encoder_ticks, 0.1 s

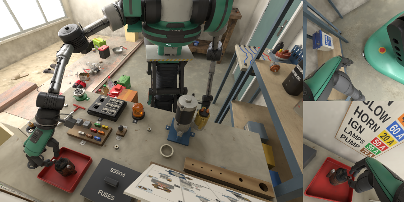R joints 57 62 -66 70 48 -51 52, 576 -505 935, 1 -1 -100, 84 -54 1, 14, tips 15 32 124, 24 61 126, 6 62 125, -10 40 66, -21 39 60. L joints -20 22 -22 51 23 -16 7, 52 312 489, -48 2 -88, -88 1 48, 96, tips 15 12 123, 21 -106 124, 4 -106 125, -13 -107 122, -28 -104 102. Torso joints 362. Base. Camera 820 -164 1447, -72 5 -70, 6 100 1
2698,2752,1292,2843,2599,1471,2636,14,15,32,124,24,61,126,6,62,125,-10,40,66,-21,39,60,1818,2296,1801,2624,2307,1868,2126,96,15,12,123,21,-106,124,4,-106,125,-13,-107,122,-28,-104,102,362,0,0,2048

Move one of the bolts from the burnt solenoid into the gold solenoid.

2691,2745,1291,2833,2594,1482,2640,14,15,32,124,24,62,126,6,62,125,-10,40,66,-21,39,60,1818,2296,1801,2625,2307,1868,2126,96,15,12,123,21,-106,124,4,-106,125,-13,-107,122,-28,-104,102,362,0,0,2048
